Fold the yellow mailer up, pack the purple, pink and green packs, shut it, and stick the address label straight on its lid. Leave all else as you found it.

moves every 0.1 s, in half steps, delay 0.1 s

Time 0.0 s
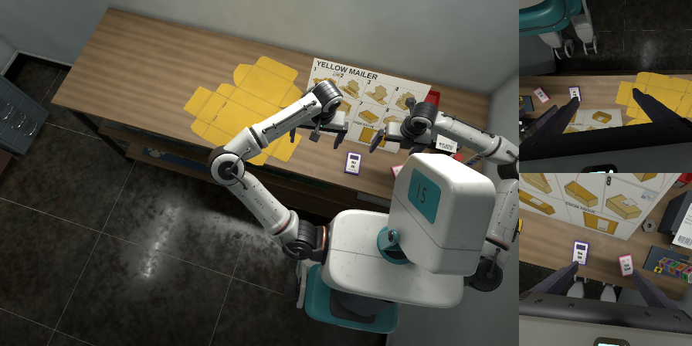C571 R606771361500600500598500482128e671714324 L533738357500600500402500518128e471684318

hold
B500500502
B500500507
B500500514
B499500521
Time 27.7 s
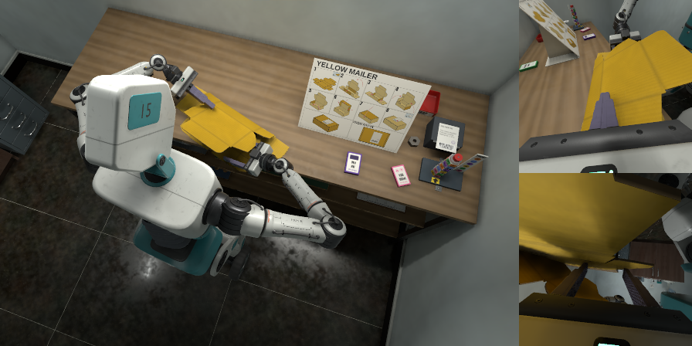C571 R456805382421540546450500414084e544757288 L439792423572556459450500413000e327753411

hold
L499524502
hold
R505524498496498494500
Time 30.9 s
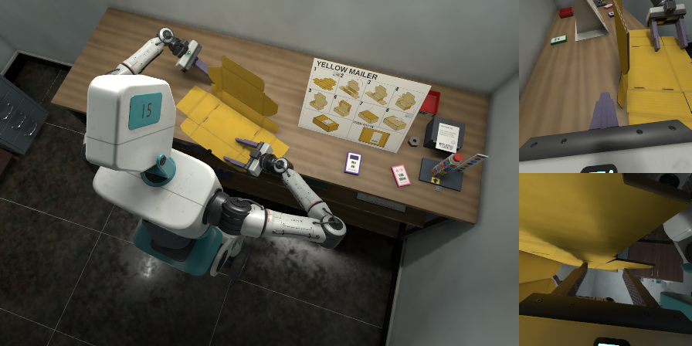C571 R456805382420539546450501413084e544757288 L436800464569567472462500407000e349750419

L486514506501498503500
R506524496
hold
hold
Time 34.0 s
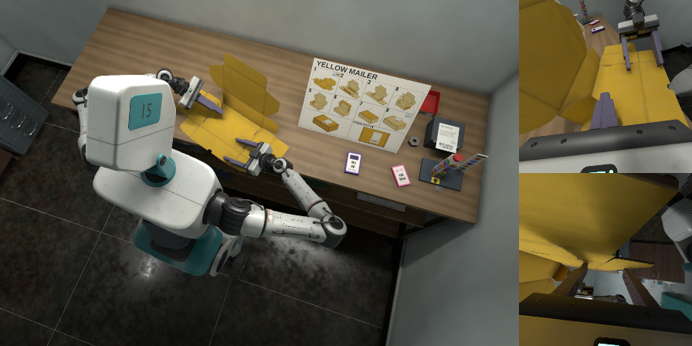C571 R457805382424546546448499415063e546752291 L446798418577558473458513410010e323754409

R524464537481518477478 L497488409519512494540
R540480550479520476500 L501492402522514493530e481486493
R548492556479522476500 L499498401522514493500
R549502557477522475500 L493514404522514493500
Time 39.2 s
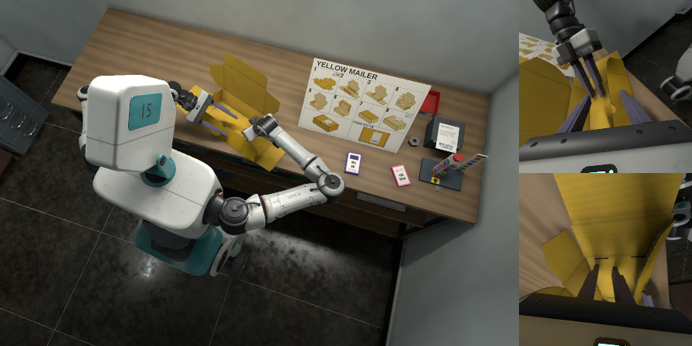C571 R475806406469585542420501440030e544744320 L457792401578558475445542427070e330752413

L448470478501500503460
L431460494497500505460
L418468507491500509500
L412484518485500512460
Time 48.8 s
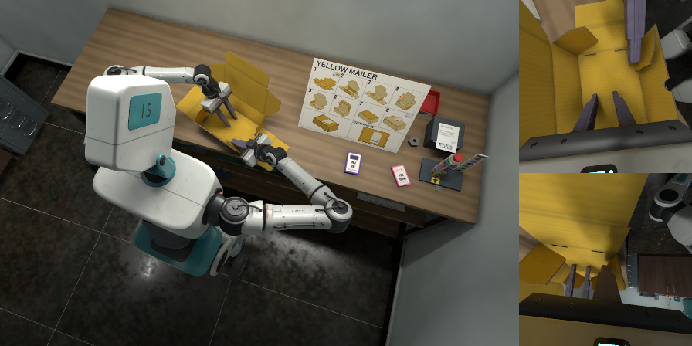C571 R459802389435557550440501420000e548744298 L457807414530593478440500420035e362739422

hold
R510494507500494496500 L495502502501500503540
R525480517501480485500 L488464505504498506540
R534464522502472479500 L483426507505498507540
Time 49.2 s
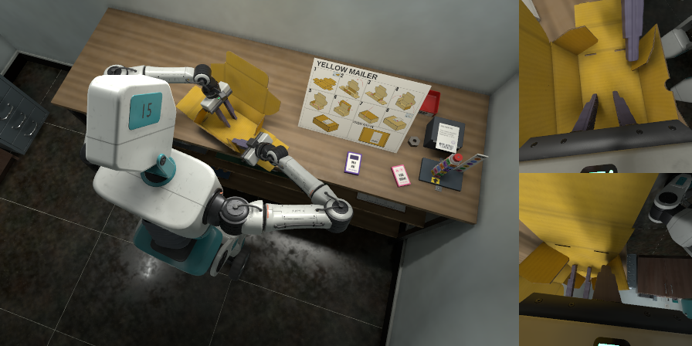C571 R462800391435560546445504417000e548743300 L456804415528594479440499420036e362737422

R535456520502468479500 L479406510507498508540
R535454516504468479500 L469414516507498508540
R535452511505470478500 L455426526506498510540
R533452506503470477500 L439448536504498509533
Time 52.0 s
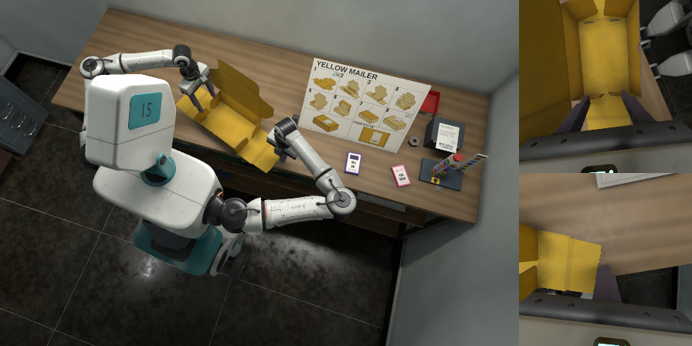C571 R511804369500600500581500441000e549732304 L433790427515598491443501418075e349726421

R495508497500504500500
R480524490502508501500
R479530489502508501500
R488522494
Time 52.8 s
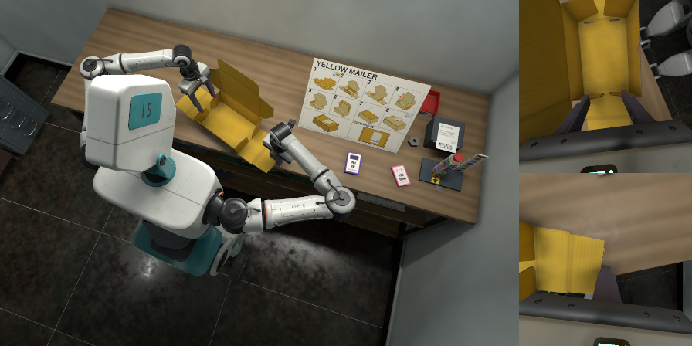C571 R506808368499600501578502437000e549734304 L433790427515598490443501418075e349726421

R495486506523500530500
R494464508526500533500
R490446511526500532500
R484440514526500532500
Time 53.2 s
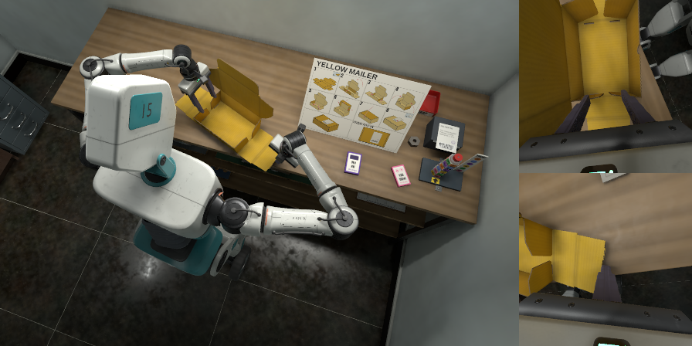C571 R505802369477595519574530440000e548733286 L433790427515598490443501418075e349726421

R476440521525500531500
R467438528525500531500
R460440534526500520500 L498512499499500502486
R455444540524500501500
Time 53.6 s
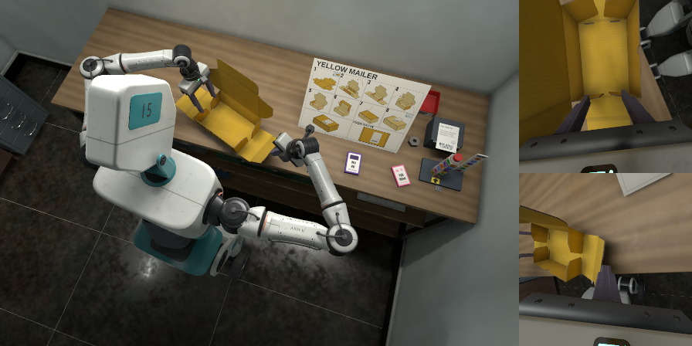C571 R499789374459584536566554448000e547732277 L433790427515598491443501418075e349726421

R446452544512500486500 L498516499499500502470
R442460547492502476500e516480623 L497516501e500504500
R440470550479504471500e505466669 L493516501
R439480554475504469500e484456685 L490518502
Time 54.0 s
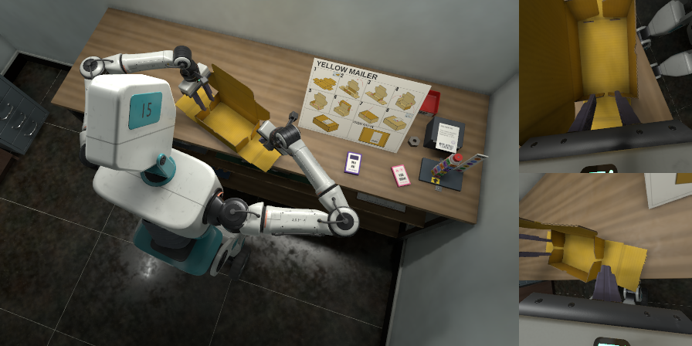C571 R487780384473590534573542446000e549728301 L433791428515598491443501418044e348726421

R445494546478504473540e464458661 L491520500
R461508532482504477540 L492520498
R480520517487502482540
R495530506489500486540
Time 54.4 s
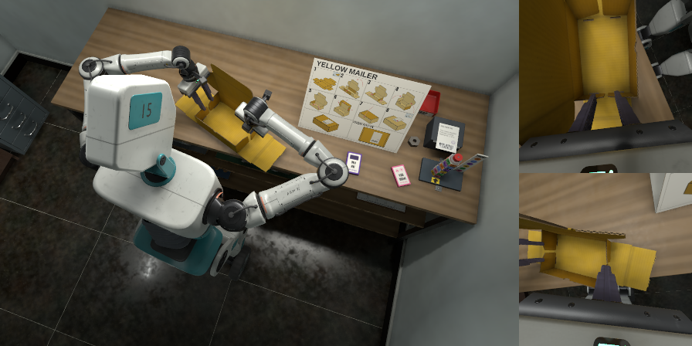C571 R478781391491597521577520440012e541721328 L432792428516598491444501417044e347726421

R502534501493500492540
R504538497497500496540
R503538499502500501500
R497534501505500507500
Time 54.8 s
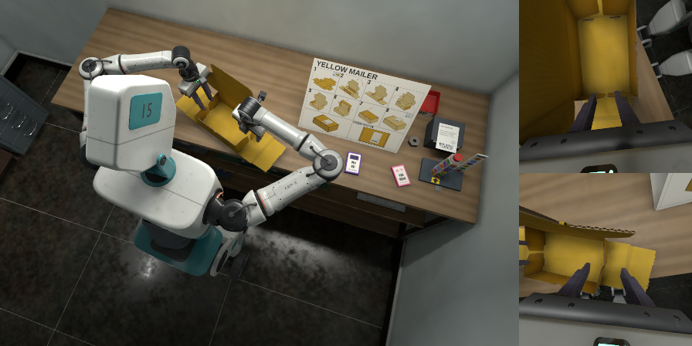C571 R479788390494598518578516439074e540724331 L432792428515598491444501417044e347726421

R485524512506500510466
R464508531
R461500532
R477498518
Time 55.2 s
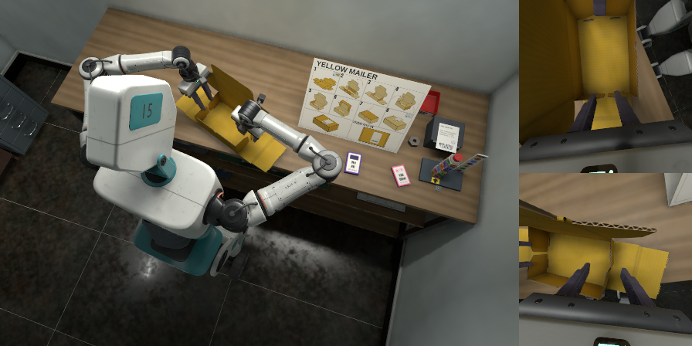C571 R473791395490597521577520440073e538726335 L432792428516598491444501417044e347726421

hold
hold
hold
hold
hold
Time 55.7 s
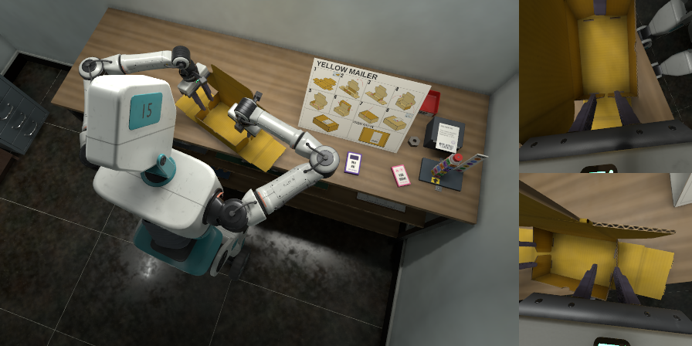C571 R472791395490597521577521440040e538726335 L432792428515598491444501417044e347726421

R517468489502498501500
R537440472503498504460 L496516495
R558452453503500504500 L496498495
R573482441501500503500e538496396 L495482497499502502540
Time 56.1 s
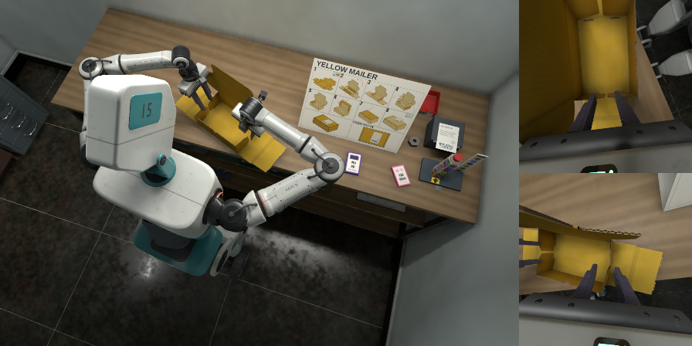C571 R479782390488597523577523441034e543724324 L431791428515598490443500418045e347726421

R579500435501500503500 L496474503498504499540
R580504431501500503500 L497474505498508499540
R582510432501500503500 L496480507498510499540
R580518436501500503500 L496482507498510499540
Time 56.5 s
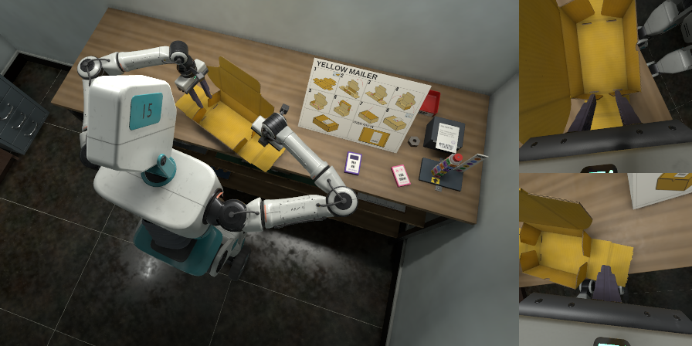C571 R497783375486596525577526441000e549727297 L430786429515598489439500421068e347725421

R570540444501500503500 L497488505498506499522
R554566456502500501500
R533588472502500501500
R515592488501500503500
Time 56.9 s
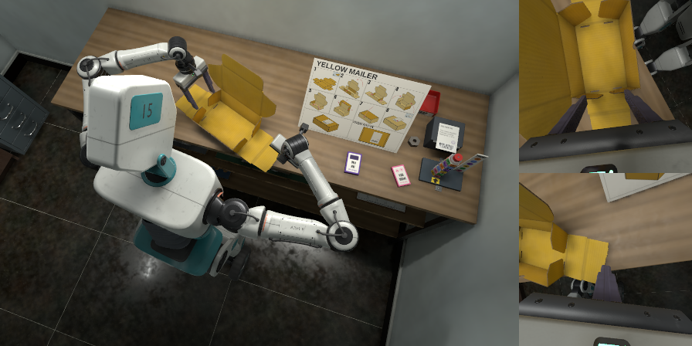C571 R509796365484595526576529442000e547732278 L430785429515598487437500422090e347725421

R505560496
R501522498
R500502500
hold
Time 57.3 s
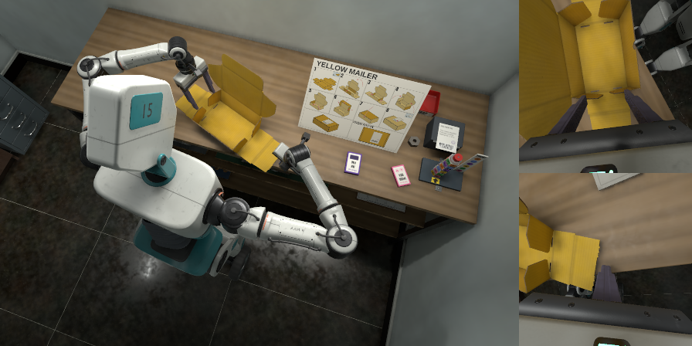C571 R509804365483595526576529442000e547733277 L430785429515598487437500422090e347725421

hold
hold
L498500499
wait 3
R497504501495500497500 L499512502499498502507
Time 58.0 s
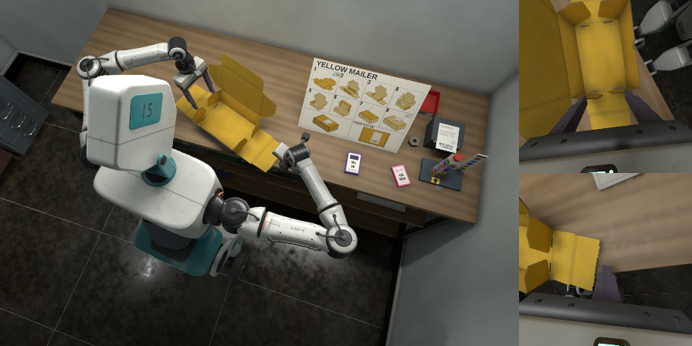C571 R509804365483595526576529442000e547733277 L430785429515598487437500422090e347725421

R496508503488500494500 L499522502496498503500
R497508505486500493500 L499518502
R497508505486500493500e508496549 L500510500
R496508503486500493500e505496552 L498512499
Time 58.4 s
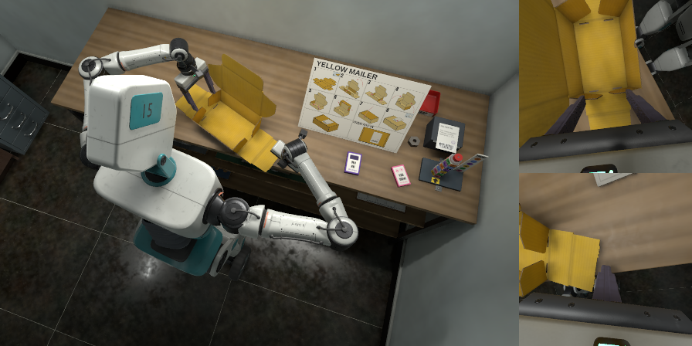C571 R509805366487598518577521440000e548733286 L430788430514598486438498422097e348726421

R496510503484500492500e506494555 L498520499500500500490
R495510502484502492500e502498553 L500516500
R495508504486502493500 L500516500499500502480
L501516498
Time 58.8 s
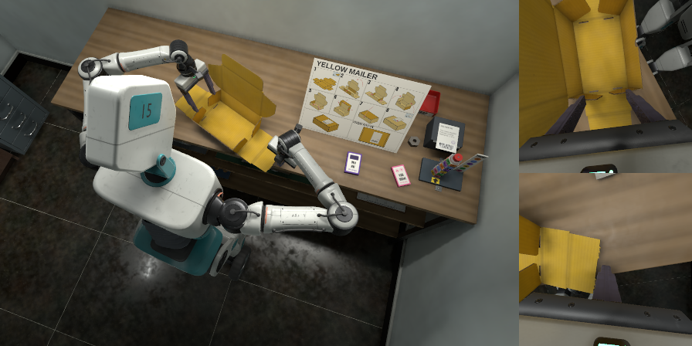C571 R508807366493600507577510437000e549733298 L430789430515598487438499422090e347727421

L503512495
L504512493
L504514493
hold
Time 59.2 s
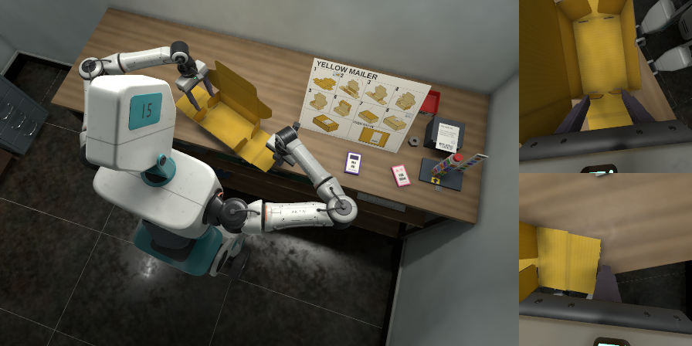C571 R508807366494600505577508437000e549733298 L430790429514598487438499422075e347727421

hold
hold
R495506506498498499500
R490510511
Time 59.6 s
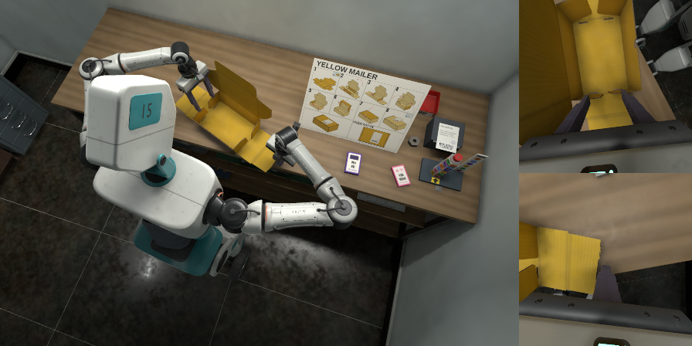C571 R507807366494600505578508437000e549733299 L430790429514598487438499422075e348727421

R489508512504500505500
R488502510510500512500
R491498509515500519500
R493492505518500525500
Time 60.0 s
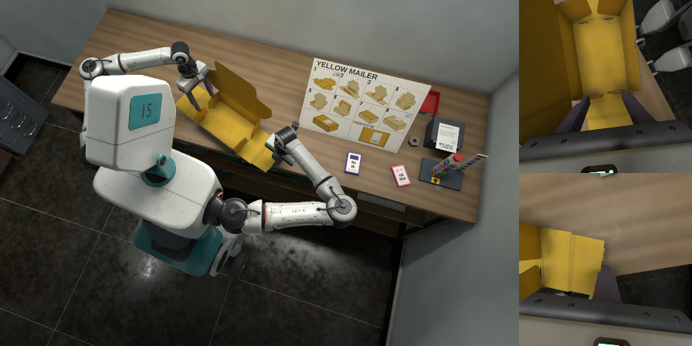C571 R506808368490599509577513438000e549734296 L430790428514598487438498422075e348727421

R492478507524500528500
R488464510526500529500
R483454516523500530500
R476448521524500528500
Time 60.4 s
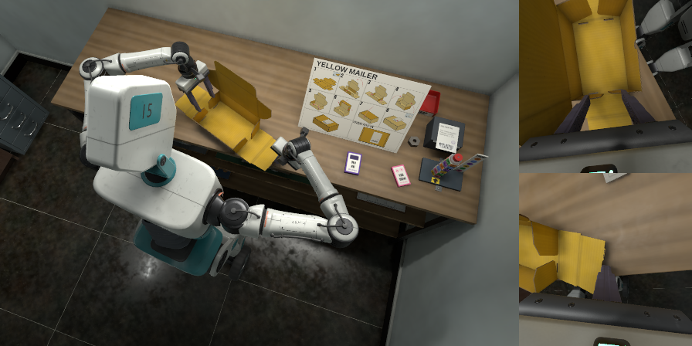C571 R504803369470592525572539442000e548733281 L431790428514598487438498422075e348727421

R470444527522498518500
R465440529520498508500
R459440535516500499500
R453442539511500492500 L498514499499500502485
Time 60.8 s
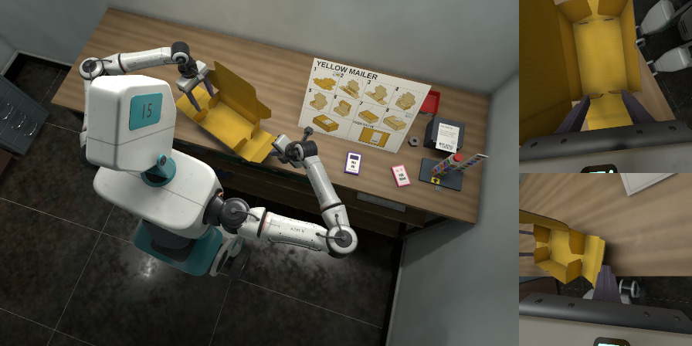C571 R498790374460583538567555450000e547732278 L431790428514598486438498422075e348727421

R446448544498500483500
R445458546485502477500e510468638 L498516499499500502470
R452474541481504477500 L498520499
R462486534483504480500 L498522499500500500500
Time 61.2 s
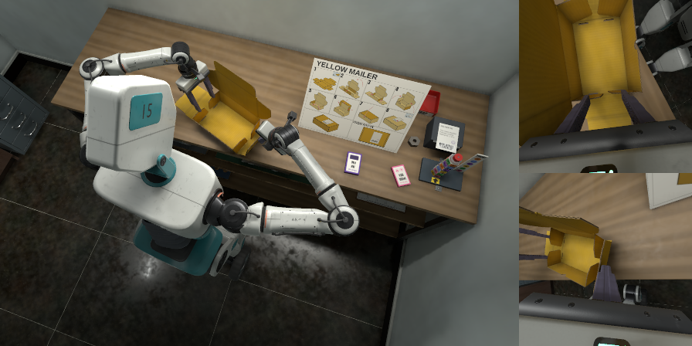C571 R486780383473590535574543447000e549727303 L431791429514598487438498422063e348727421

R466494527488502485500 L497520496
R470498523490500488500 L497518496
R483500516495500493500 L498518495
R495502506
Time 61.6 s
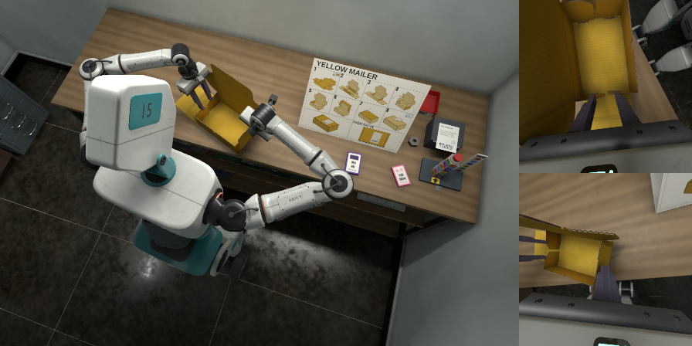C571 R480778389483595526577529443000e545722320 L431792429515598488438500422045e347728421

R499502502500500500500
hold
hold
hold
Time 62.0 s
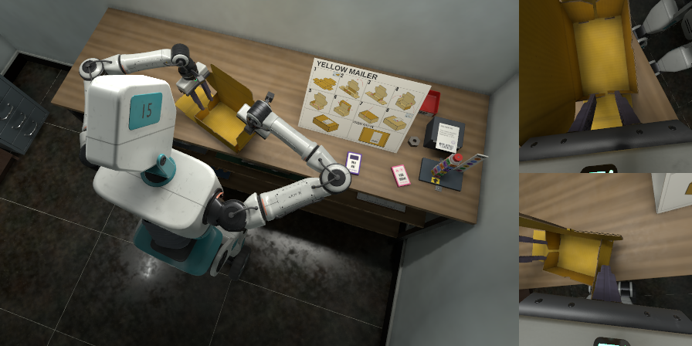C571 R479778389484595526577529443000e544722320 L431792429516598488438500421044e347728421

R489510508493502492540
R481518515488504485540
R484526514488502485540
R497532505490502488540
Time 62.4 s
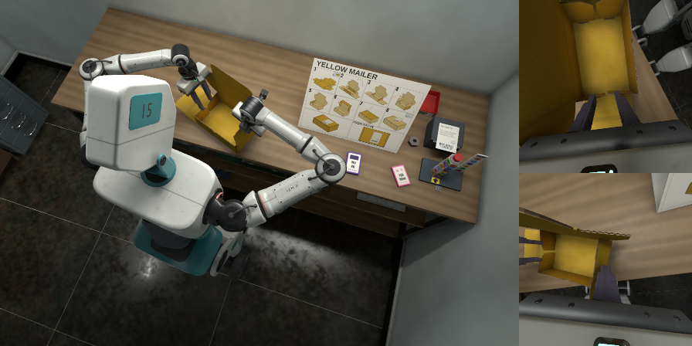C571 R476781391492598520578518440000e540720330 L431792428516598487438500421044e347728421

R505538498495502493540
R504538497498500499540
R500540500502498505538
R492536507506498510486
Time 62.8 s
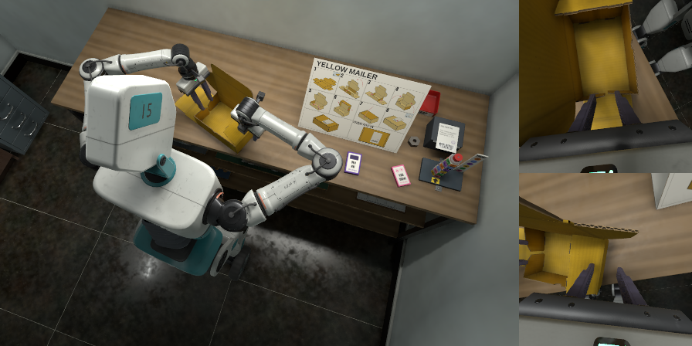C571 R477789390494598518578516439073e540724331 L431792428516598488438500422045e347728421

R472518524
R457506536e478496543
R466500527
R487500511
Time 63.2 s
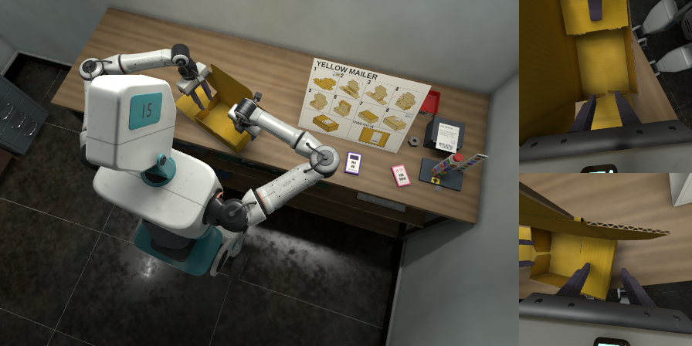C571 R471791395491598520578519440073e537724337 L431792428516598487438500422045e347728421

R499502502502500501500
R501502503
hold
hold
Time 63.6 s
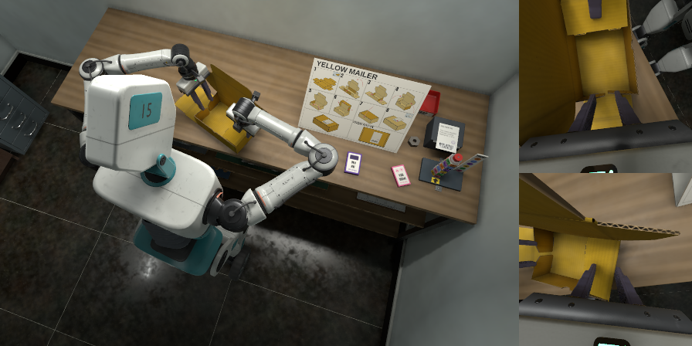C571 R471791395491597521578520440041e537725337 L431792428516598488438500422045e347728421

hold
R501516503489502490500
R502534501479502480493
R502556501480502478500
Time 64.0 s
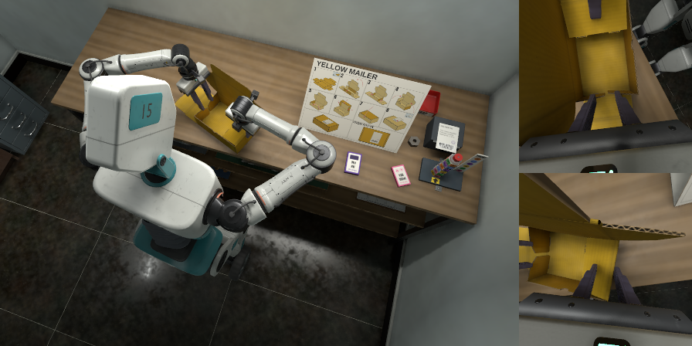C571 R471794395498599513578510438040e533724342 L431792428516598488438500421045e347728421

R503564499486502484500
R500558500493502492500
R500544500497500496465 L496518498
R504524497
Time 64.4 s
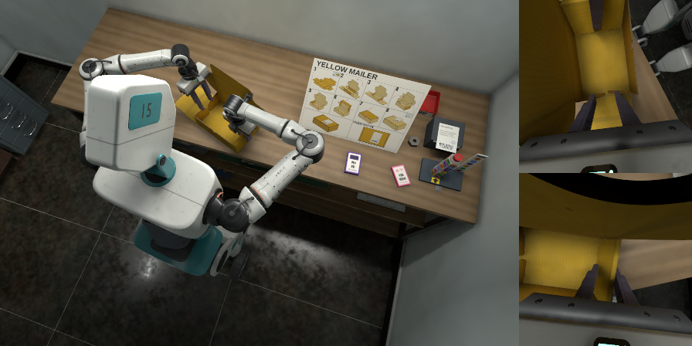C571 R472803395506600507577499437026e529727348 L431792428516598488438500422045e347728421

R505514496
R508510493
R512508490
R511516492
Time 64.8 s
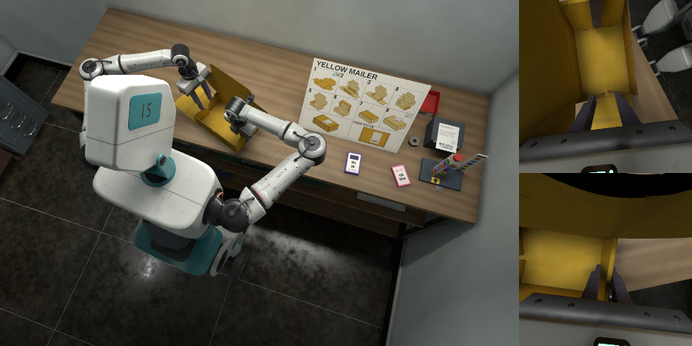C571 R472803394504600509578502437020e531727346 L431792428516598488438500422045e347728421

R508528493
R508540493
R508550493
R508552493
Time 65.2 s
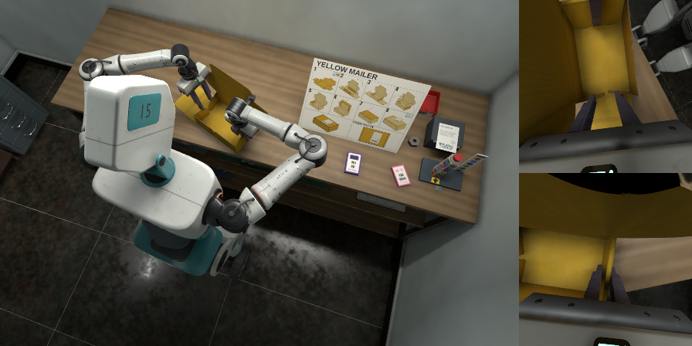C571 R473803394504599509578503437017e531727345 L431792428516598488438500422045e347728421

hold
R508552493
hold
hold
R508526493
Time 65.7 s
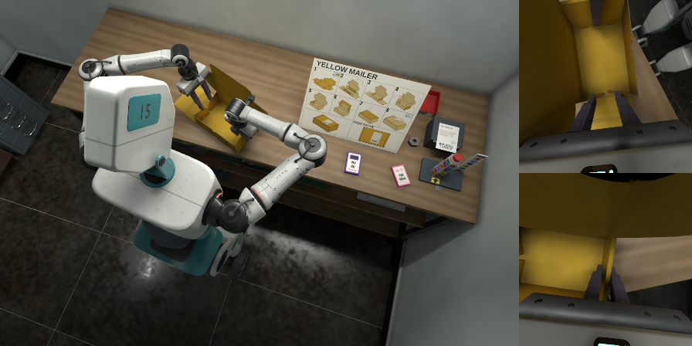C571 R473803394505599510578502437017e531728346 L431792428516598488438500421045e347728421

R508506493
R505498494
R505496496
R500494500
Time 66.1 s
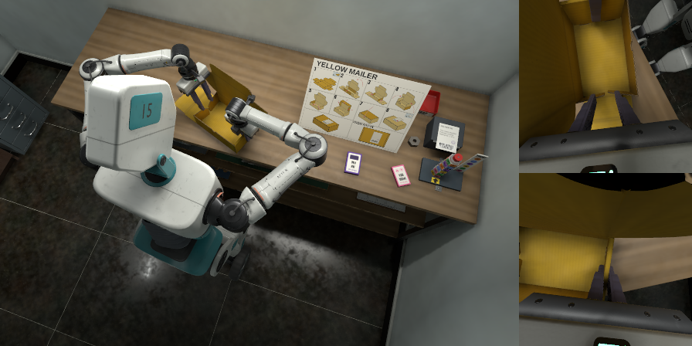C571 R474803394506600508578500437009e531727346 L431792428516598487438500422044e347728421

hold
R501508498
R501522498
R501530498
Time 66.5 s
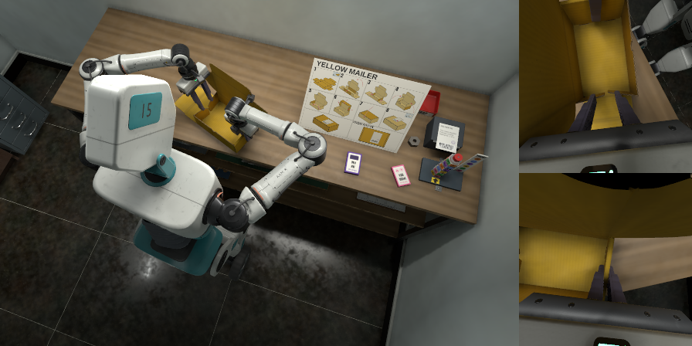C571 R474803394506600508578500437009e531727346 L431792428516598488438500422044e347728421

R501538498
R501542498e499510502
R501540498497500501500e499512502
hold
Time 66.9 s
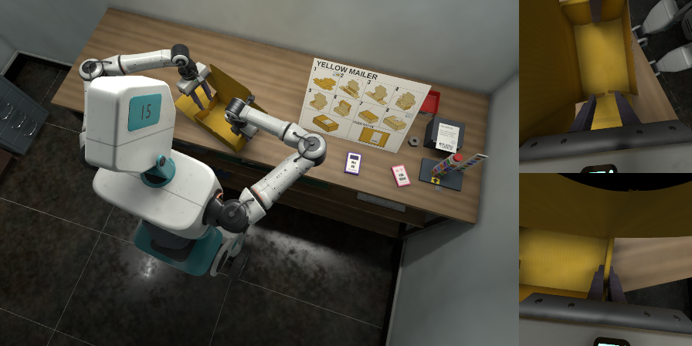C571 R474804394507599508578500437009e530727346 L431792428516598488438500422045e347728421

R501538498
hold
hold
R501528498 L488484505
R501522498 L480452512500502504500
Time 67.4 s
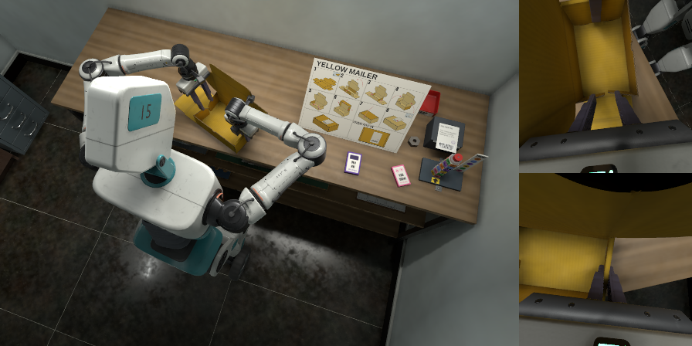C571 R474804394507599508578500437009e530727346 L431792428516598488438500422045e347727421

R501520498 L477446531
L479464545
L499484558e517486502
L525496560502500501500
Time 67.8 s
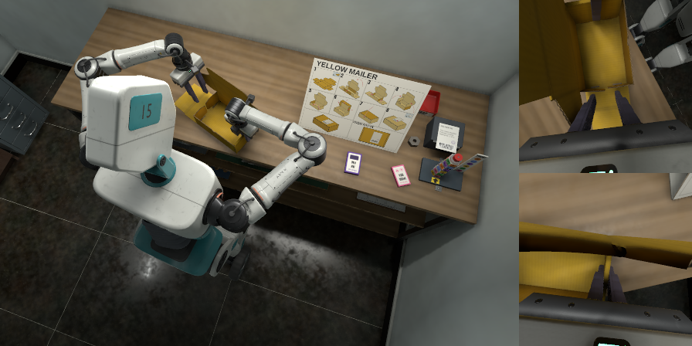C571 R474804394507599507578500437009e530727346 L426782436514598488437499422045e347724421

L538502553
L532504543502502501500
L501504525504516500500
L470502509505530498460
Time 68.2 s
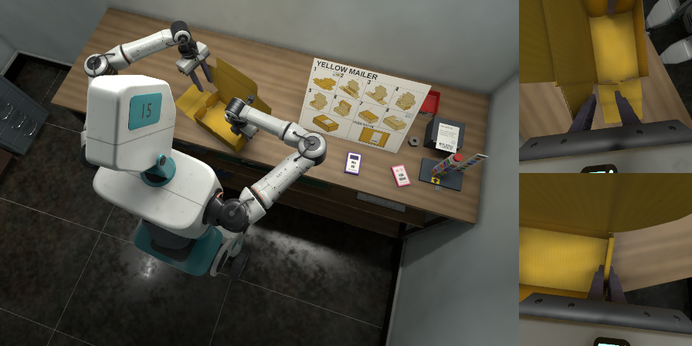C571 R473804394506600508577500436009e530727346 L432782445513598488435500424045e355723422

L455502504505536498460
L454502501505536498460
L455502504505536498500
L454504506504538500500
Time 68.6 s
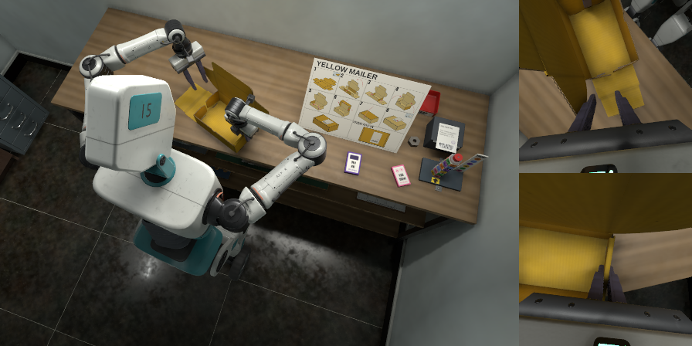C571 R473804394506600508577500436009e530727346 L423782446512599490418504443045e346724421

R501518498499498502500 L455504508504538500500
R501518498500498504500 L456504511503536499500
R501516498502498505500 L456504516503536499500
R501516498502498505500 L457504518504538500469
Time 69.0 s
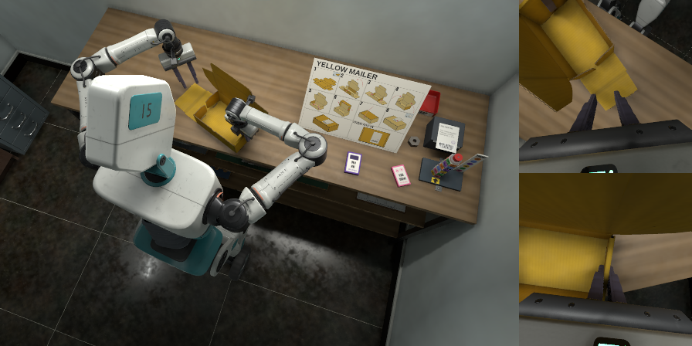C571 R474804394505599508577501437009e531727345 L413783448510599490405506469020e340725419

L459504519504538500500
R501516498 L459506522504538500500
L461514523504536500500
L465520520505536498500
